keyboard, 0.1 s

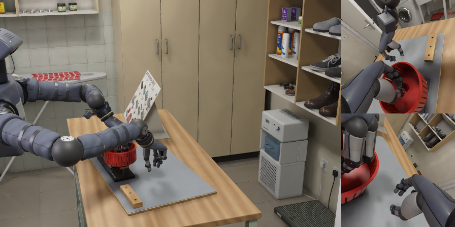R -78 749 1553, 0 100 0, 56 0 83, 30, tips 15 24 124, 24 69 125, 6 70 125, -10 40 66, -21 39 60. L -214 707 1619, 0 100 0, -94 0 33, 14, tips 15 -33 124, 24 -62 126, 6 -62 125, -10 -43 56, -22 -42 51. Base. Camera 828, 0 32 95, 100 1 0

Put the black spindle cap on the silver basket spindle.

R> x1 L> f2 x14 thumb 0 1 0
